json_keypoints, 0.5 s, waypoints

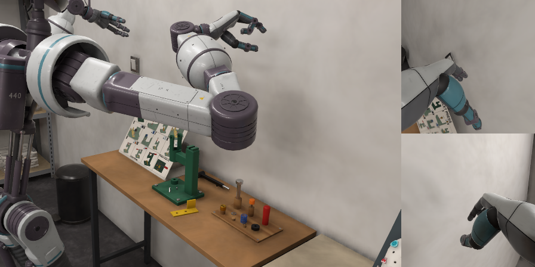R 534 -506 690, 49 -79 -37, 55 -5 83, 29, tips 21 24 153, 22 92 154, 9 54 93. L 756 336 644, 48 -84 -27, -71 -55 44, 119, tips 21 14 152, 30 -130 154, 6 -130 154. Base. Camera -735 -1159 837, 78 53 -33, 57 -82 5
{"right": {"points": [476.2, -410.9, 734.6, 520.8, -504.6, 669.5, 548.0, -507.1, 710.3], "thumb": [21.4, 23.6, 153.0], "index": [21.7, 92.0, 154.4], "middle": [9.0, 54.3, 92.8]}, "left": {"points": [698.6, 436.9, 676.4, 706.1, 298.4, 674.7, 805.3, 374.3, 613.7], "thumb": [21.4, 13.5, 151.9], "index": [29.9, -129.6, 153.6], "middle": [5.8, -130.1, 154.5]}, "base": [0.0, 0.0, 0.000]}

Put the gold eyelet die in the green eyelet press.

{"right": {"points": [497.4, -409.4, 655.4, 556.4, -509.1, 615.8, 585.1, -494.8, 652.9], "thumb": [21.6, 23.5, 153.1], "index": [21.6, 92.5, 154.5], "middle": [8.7, 54.3, 92.2]}, "left": {"points": [698.4, 436.7, 677.3, 705.9, 298.3, 675.5, 805.2, 374.2, 614.7]}, "base": [-0.1, 0.2, 0.000]}
